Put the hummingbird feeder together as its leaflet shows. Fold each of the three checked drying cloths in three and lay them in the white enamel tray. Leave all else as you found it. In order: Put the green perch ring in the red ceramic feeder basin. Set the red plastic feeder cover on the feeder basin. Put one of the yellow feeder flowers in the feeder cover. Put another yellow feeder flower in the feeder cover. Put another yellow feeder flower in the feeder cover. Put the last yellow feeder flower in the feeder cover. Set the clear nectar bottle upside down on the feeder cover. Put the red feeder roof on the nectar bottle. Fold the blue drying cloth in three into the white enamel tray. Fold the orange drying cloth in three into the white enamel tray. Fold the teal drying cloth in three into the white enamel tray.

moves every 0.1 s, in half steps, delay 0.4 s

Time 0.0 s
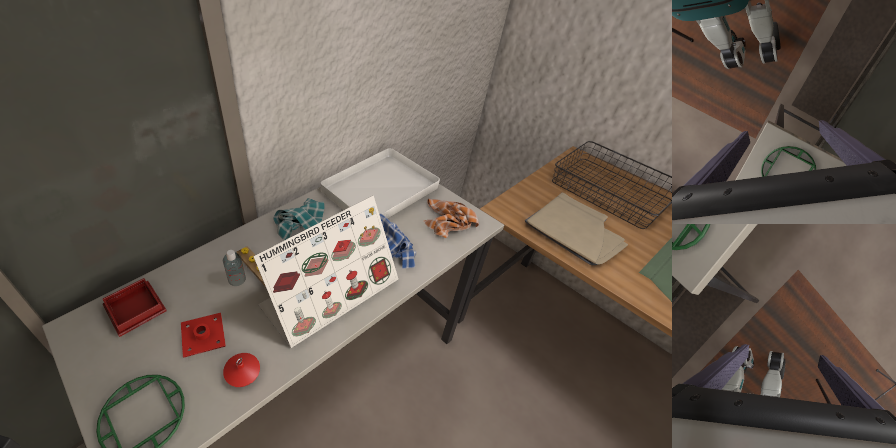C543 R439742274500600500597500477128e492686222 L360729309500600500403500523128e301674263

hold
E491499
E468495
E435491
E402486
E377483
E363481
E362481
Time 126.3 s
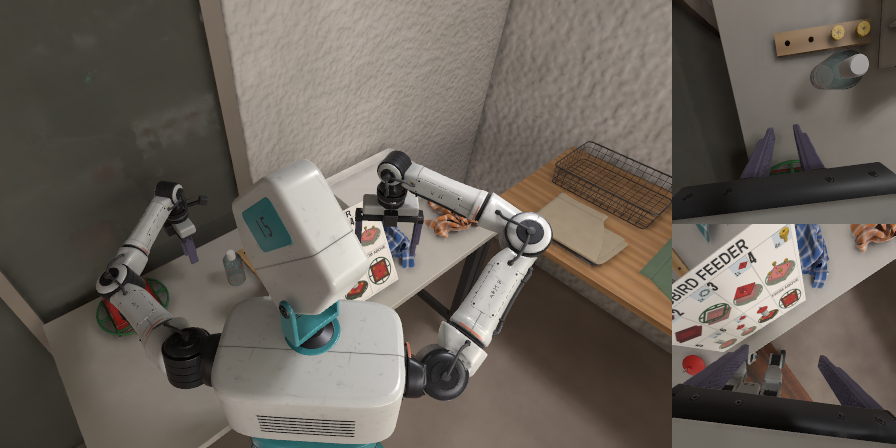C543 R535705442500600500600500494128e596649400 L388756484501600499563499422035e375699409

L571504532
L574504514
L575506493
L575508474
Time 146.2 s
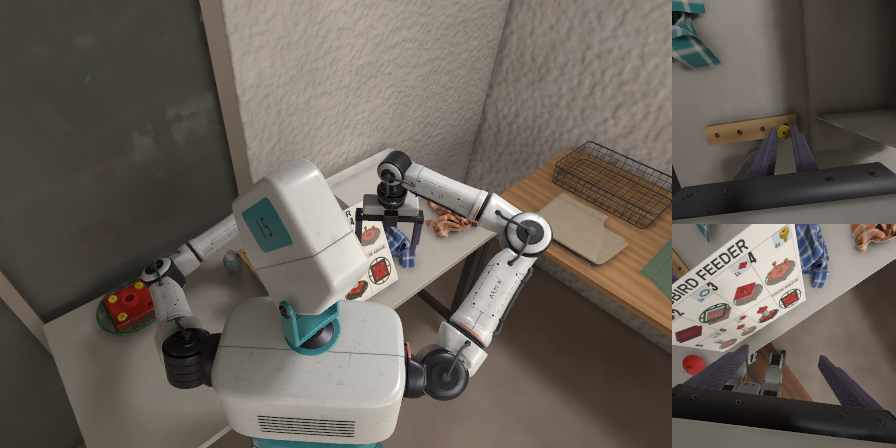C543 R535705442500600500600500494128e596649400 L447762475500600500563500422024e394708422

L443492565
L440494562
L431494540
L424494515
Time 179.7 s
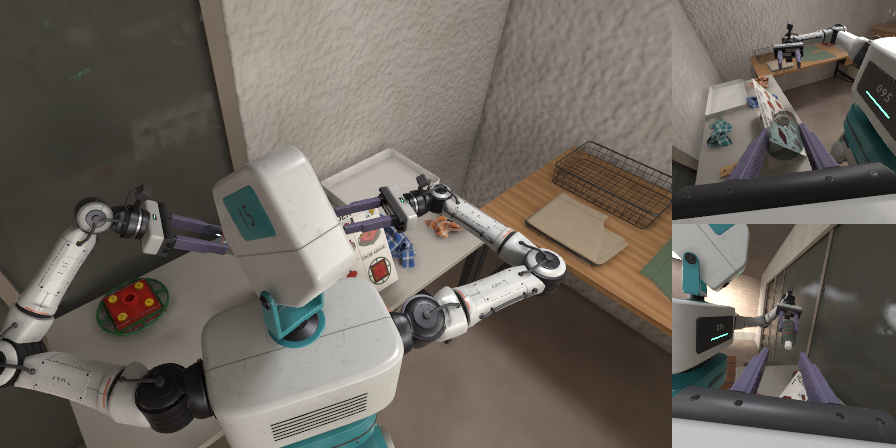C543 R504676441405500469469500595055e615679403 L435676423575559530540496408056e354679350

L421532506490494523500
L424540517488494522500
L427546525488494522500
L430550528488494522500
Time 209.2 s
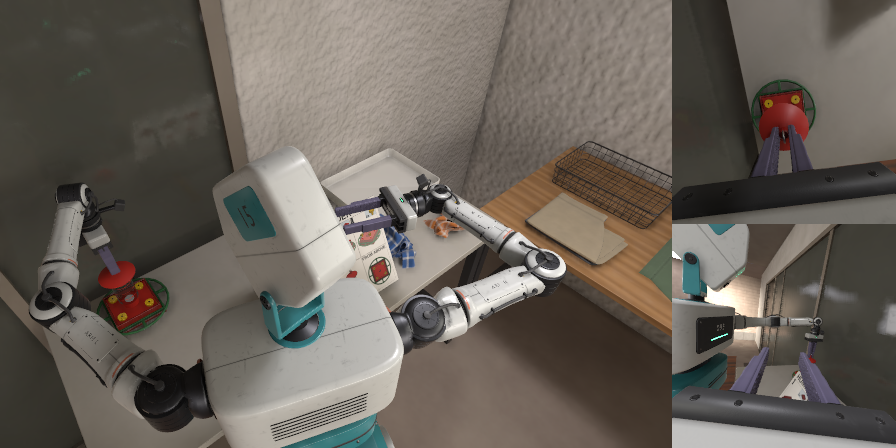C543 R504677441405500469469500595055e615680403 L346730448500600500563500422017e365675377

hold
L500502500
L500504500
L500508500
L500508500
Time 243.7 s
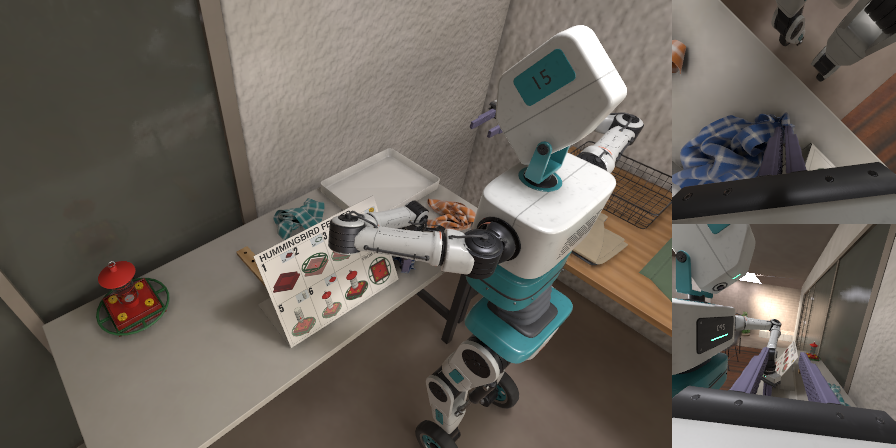C543 R615676545423500436436500577055e732680550 L561776488500600508501508400006e509682435

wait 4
R500508500512500510485 L502494501
R500514500524500521500 L503484503497500500500
R500518500529500525500 L505472507494500500500
R501518498529500525500 L505464510
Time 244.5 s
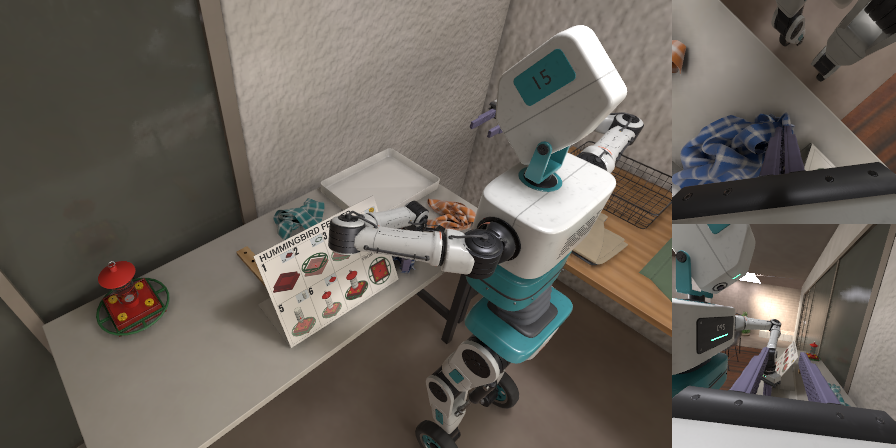C543 R615676545423500436436500577055e732680550 L561776488500600508501508400003e509682435

R501516498529500525500 L508458509496500499500
R498516499527500523500 L508456509494500500500
R498518499529500522500 L508454512494500500500
R500518500530500523500 L508452512496498499500
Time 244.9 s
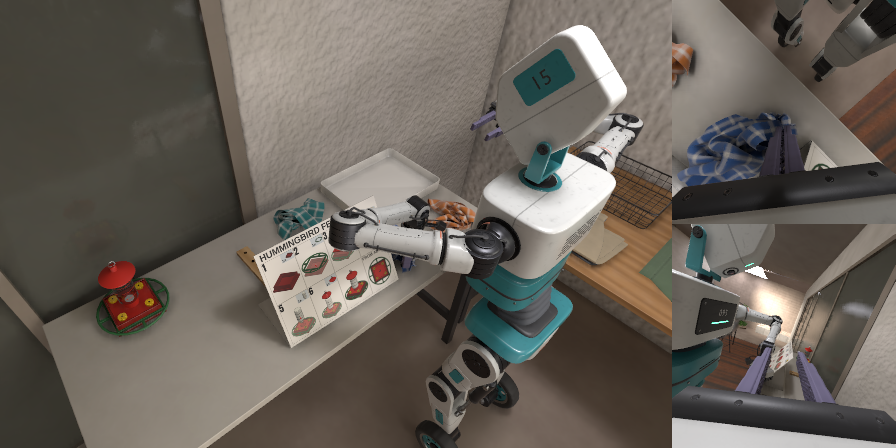C543 R615679545423500436438477575040e732680550 L561771489500600505502505400003e509680437

R500516500529500525500 L507454514496496499500
R500516500529500525500 L507454516497494500500
R500518500527500523500 L509456521499490502500e509468518
R501518498527500523500 L506456524500488500500
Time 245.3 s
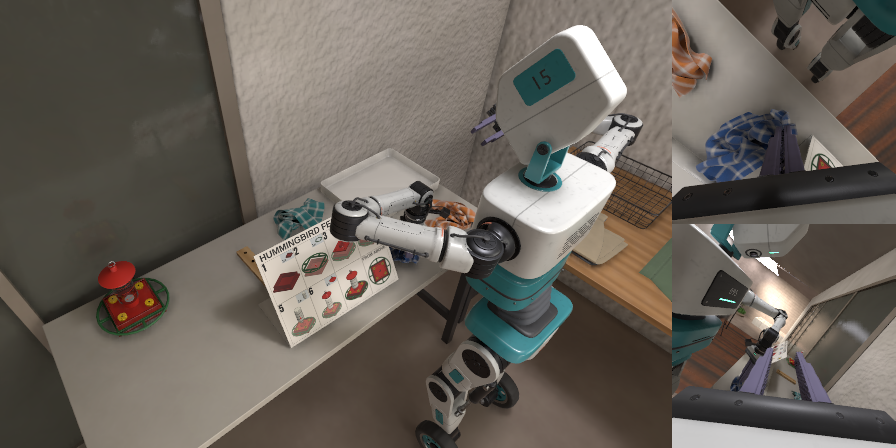C543 R615683544423500436444451567040e732680550 L563762491500600502502502400003e510675440

R501518498529500525500 L506456524500488500500
R500518500529502525500 L506458521500488500500
R500516500529500525500 L507456522500488500500
R501516498530500523500 L507456522500488500500
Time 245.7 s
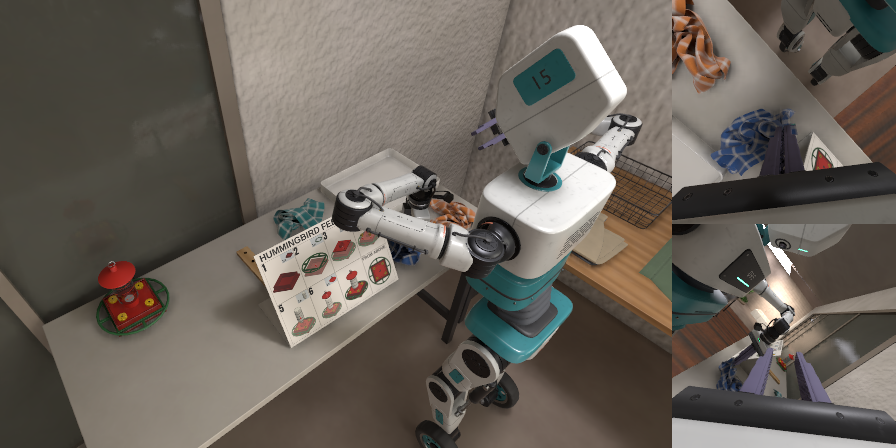C543 R615687544423500436455428553040e732681550 L565752495500600500508500400003e512669443

R498516499529500522500 L506456524500488500500
R498516499527500523500 L506458524500488500500
R500518500529500525500 L506458521500488500500
R501518498529500525500 L507456522500488500500
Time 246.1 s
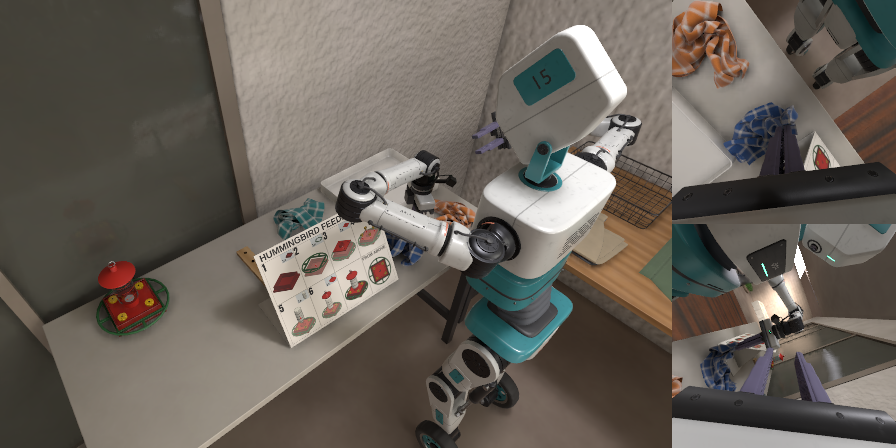C543 R615690544423500436471411535040e732681550 L566742500500600500517500401003e514664446

R501516498529500525500 L506456524500488500500
R501518498527500523500 L506456524500488500500
R498520499529502522500 L506456521500488500500e517472511
R498522499533504520500 L507456522500488500500
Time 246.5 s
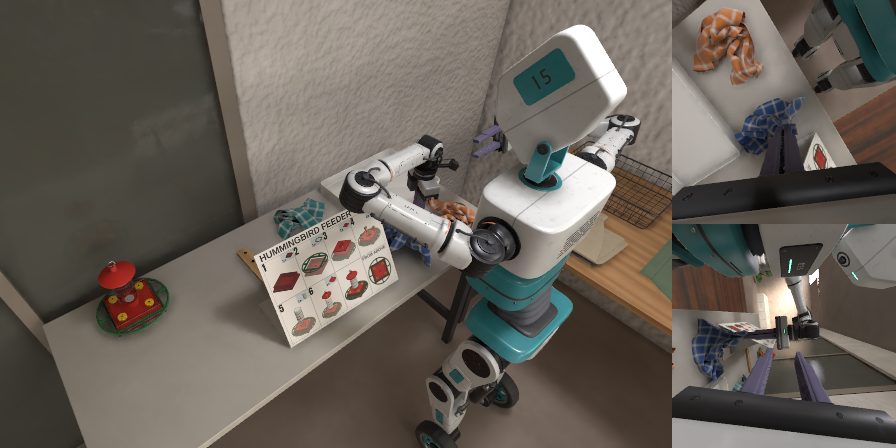C543 R615694544423500436488402515040e731681550 L568732505500600500525500403003e517660449

R498522499533506520500 L507456522501488498500
R498520499530506520500 L507456522501488498500
R498522499531506519500 L506456521505488497500
R498522499531504519500 L506456518511490493500
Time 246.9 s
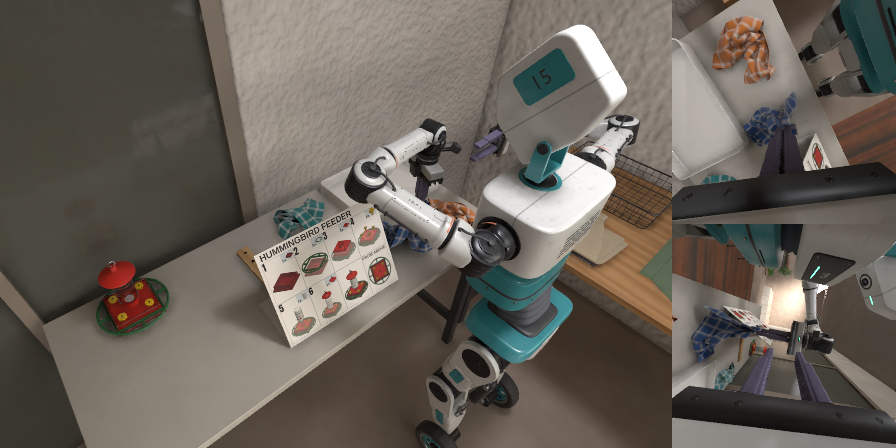C543 R615698544423501437505400493040e731681551 L569723510500600500534500406003e520655452

R498520499531504519500 L504456514515490492500
R498522499530504520500 L504456514516490490500
R500522497530506520500 L507454514516490487500
R498520499533506520500 L506454515515490489500
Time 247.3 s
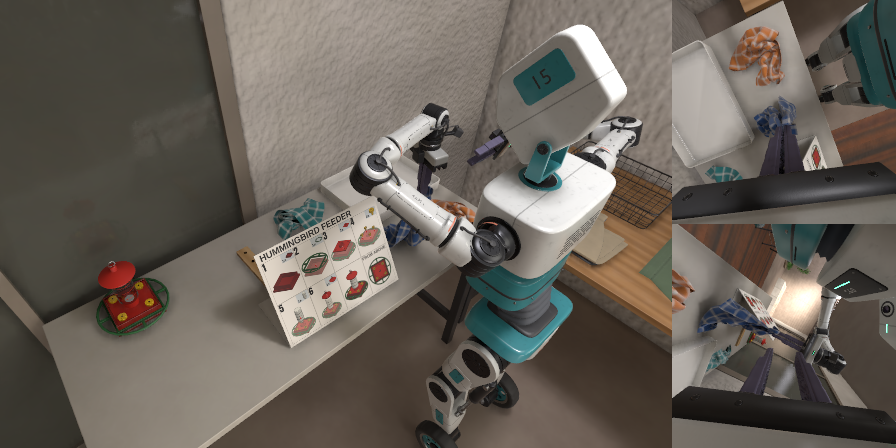C543 R615703543420504440519407468040e733682549 L571713515502600503542502409003e523650454

R498520499533504520500 L506454515516490490500
R498522499531504519500 L506454515516490490500e495488475
R498522499530506520500 L506454515516490490500e495488475
R500520500530506520500 L506454515518490489500e494494476
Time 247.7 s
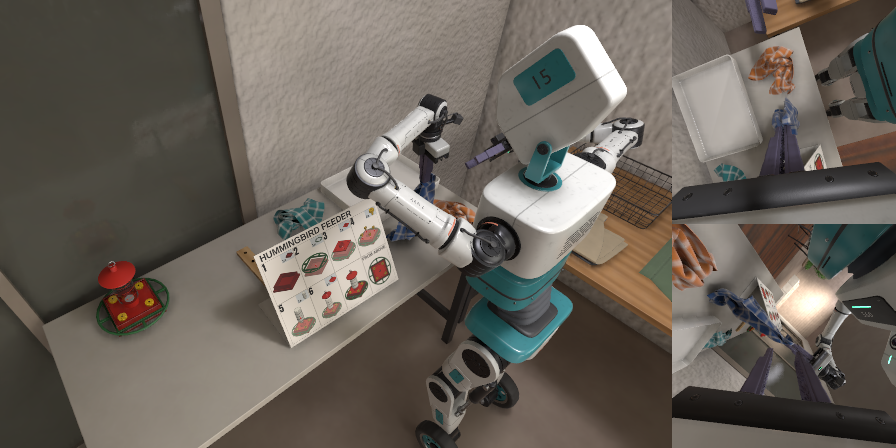C543 R615707543417505445531421447040e734682547 L572703518509598515549508413003e521649449

R500520500531504519500 L504454514516490490500e495494478
R498520499533504520500 L504454514516490490500
R498520499533504520500 L506452515516490490500
R498520499530506520500 L506452515515490489500
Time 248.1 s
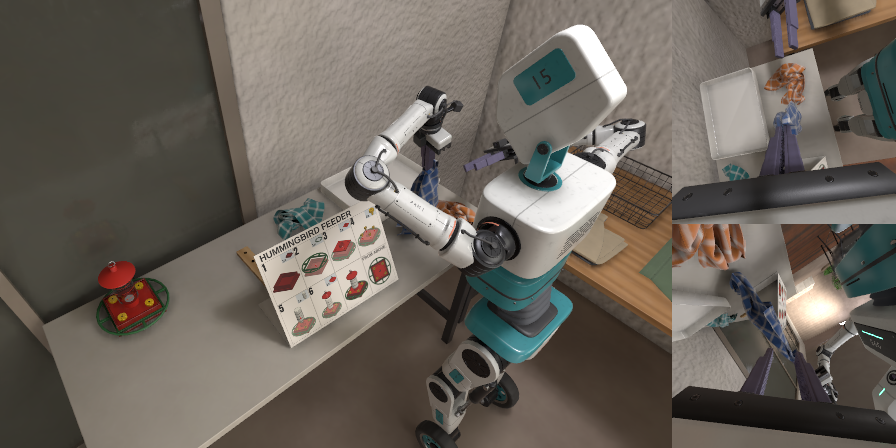C543 R614712543414505449539441429040e735682546 L573693521515595528557515419003e520646444

R500520497530506520500 L504456514515492489500
R498520499533504520500 L504464511513492490500
R498518499533504520500 L502470510511494493500
R500518500529504519500 L501476508510494495500
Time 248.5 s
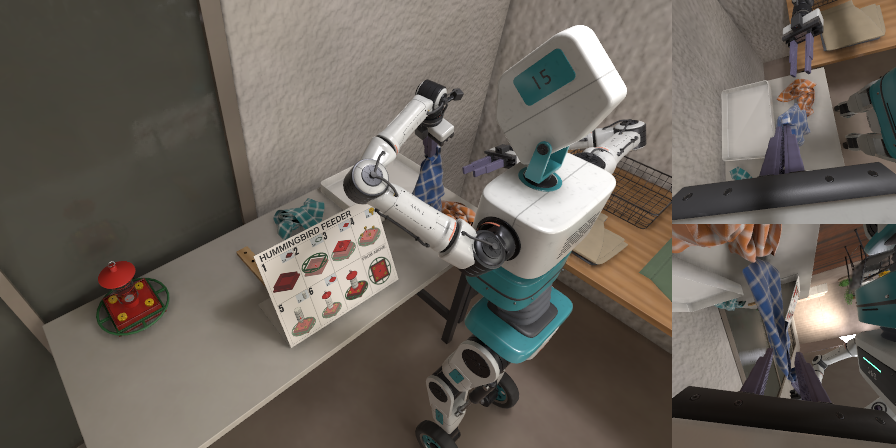C543 R614716543412504453543467416040e736683546 L574682524519590540564519425003e519645439

R500512500518502510500 L500486503
L500496500
R498500499502500501500
hold
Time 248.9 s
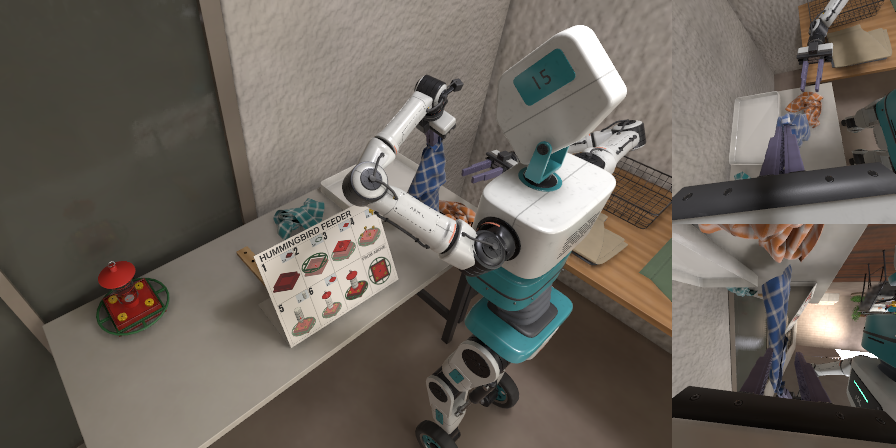C543 R614721542410500457543494410040e735683546 L575675526523584549569522431003e518645437

hold
hold
hold
hold
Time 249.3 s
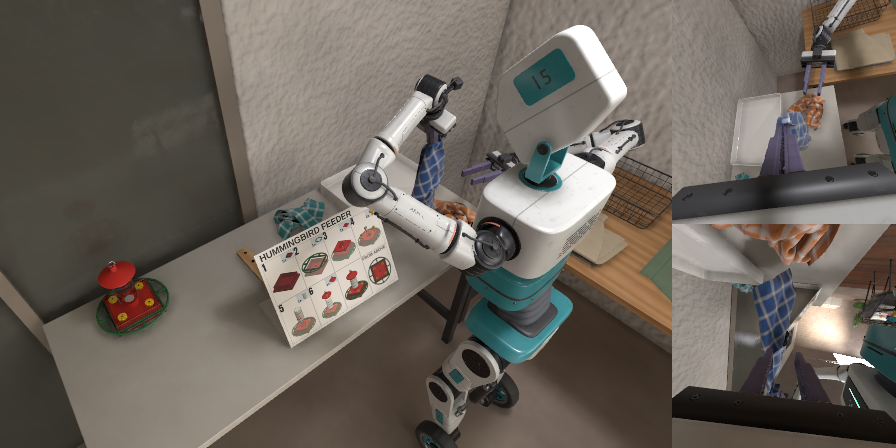C543 R614722542410500457543500410040e735683547 L575674527523583550570522432003e518645436

hold
hold
hold
hold
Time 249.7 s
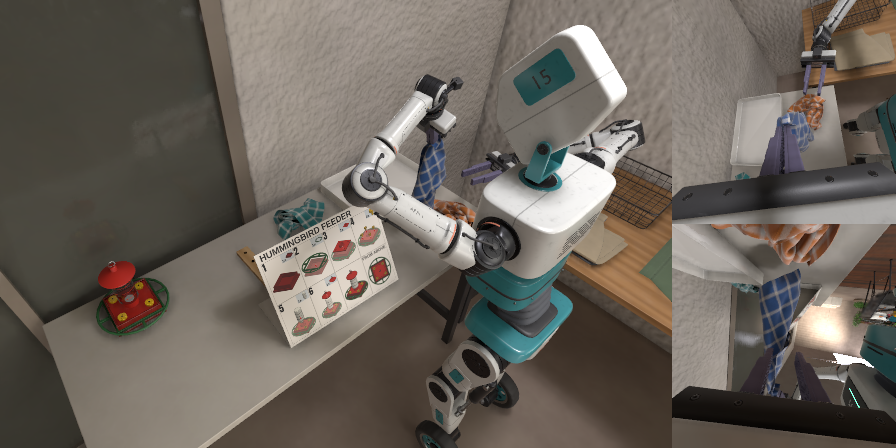C543 R614722542410500457543500410040e735683547 L575674527523583550570522432003e518645436

hold
hold
hold
hold
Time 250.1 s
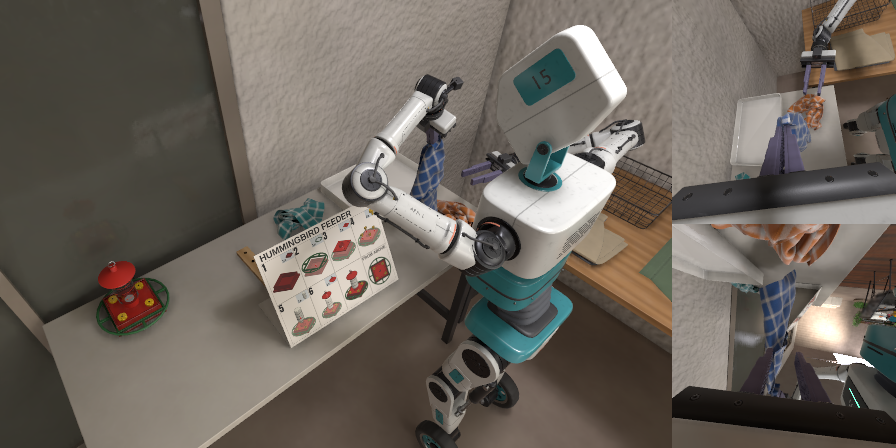C543 R614722542410500457543500410040e735683547 L575674527523583550570522432003e518645436

hold
hold
hold
hold
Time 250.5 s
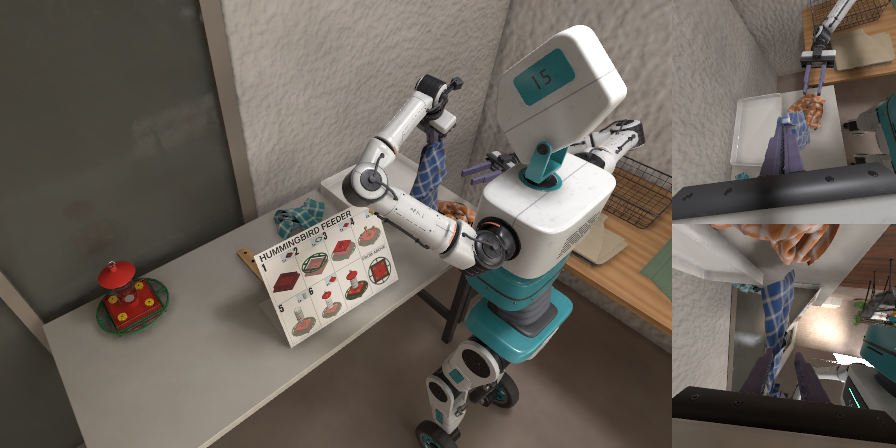C543 R614722542410500457543500410040e735683547 L575674527523583550570522432003e518645436

hold
hold
hold
hold
